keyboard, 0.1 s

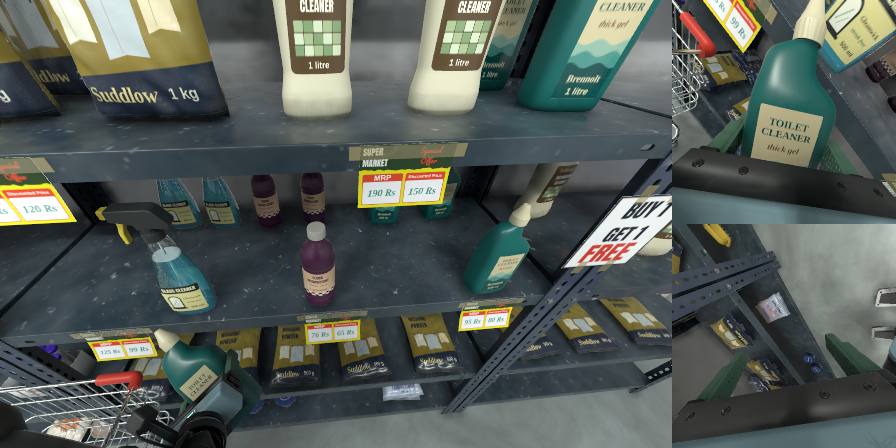R 358 720 35, -11 85 52, -24 48 -84, 110. L -238 532 191, -33 51 79, 71 -41 57, 86. Base. Head 10 39. Camera 1370, 0 63 78, 100 0 0

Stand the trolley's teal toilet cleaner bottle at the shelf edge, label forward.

L> d14 r7 w2 i2 e3 j2 x20
